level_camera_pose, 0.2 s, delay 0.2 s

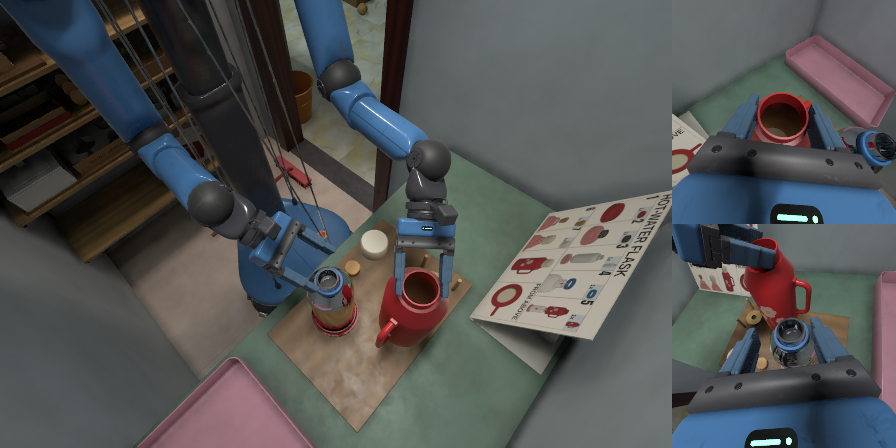R -65 575 240, 77 57 -30, -37 0 -93, 72. L 117 568 194, -8 54 -84, -100 0 9, 67. Base. Camera 867, -5 86 50, 100 6 0
R484644310577557470463500407072 L529642298492554416400500509067 B500500500

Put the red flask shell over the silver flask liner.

R482642329585550485482503402072 L523620295480553417403500523058
